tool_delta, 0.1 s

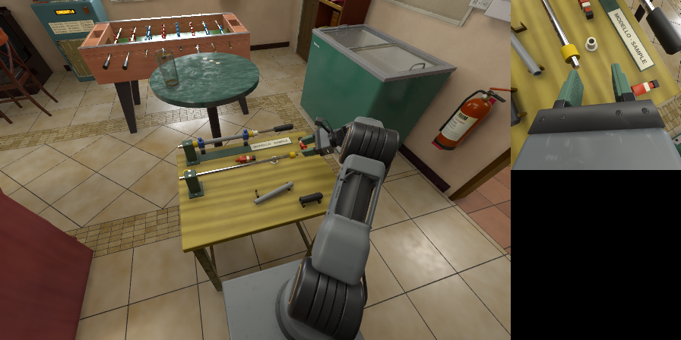R 205 590 637, -81 55 18, 8 -20 98, 48. Camera 692, 0 75 66, 100 0 0

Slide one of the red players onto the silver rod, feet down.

R490522497484486528500
